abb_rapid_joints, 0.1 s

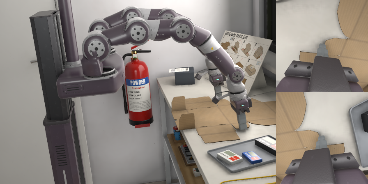R joints 0 76 6 60 -1 31 1, 602 -192 20, 12 -1 -99, 0 -100 1, 0. L joints 0 72 13 56 -1 32 1, 601 189 20, 13 1 -99, 0 -100 -1, 0. Torso joints 784. Base. Camera 160 -1659 676, 2 95 -30, 99 -6 -10
T_ROB_R: MoveAbsJ [0.1,75.7,5.8,60.4,-0.9,30.8,0.9], vmax, fine, tool0;
T_ROB_R: g_MoveTo 0.0;
T_ROB_L: MoveAbsJ [-0.3,72.5,12.9,55.6,-1.4,31.5,1.3], vmax, fine, tool0;
T_ROB_L: g_MoveTo 0.0;
Set_torso [783.8];
Set_base [0.0,0.0,0.0];

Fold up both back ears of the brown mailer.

T_ROB_R: MoveAbsJ [-0.6,73.2,6.0,62.3,0.0,31.2,0.8], vmax, fine, tool0;
T_ROB_R: g_MoveTo 0.4;
T_ROB_L: MoveAbsJ [-0.9,69.9,13.2,57.4,-0.5,32.1,1.2], vmax, fine, tool0;
T_ROB_L: g_MoveTo 0.4;
Set_base [-0.1,0.0,0.0];
